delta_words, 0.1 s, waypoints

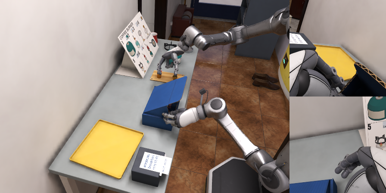R 120 713 1030, -15 74 -65, -79 31 53, 80, tips 11 2 134, 26 99 135, 7 99 135, -11 43 71. L 104 779 772, -65 50 58, 67 0 74, 1, tips 17 -42 134, 27 -61 137, 7 -57 135, -11 -47 60. Base. Camera 875, 0 65 76, 100 0 0

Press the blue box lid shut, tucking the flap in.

R left 12 up 1 near 2 ccw 5 tipright 3 close 1t500500500i500500500m500500500r500500500 L away 1 cw 1 close 1t500486495i498509497m500504498r500501500 B501500500
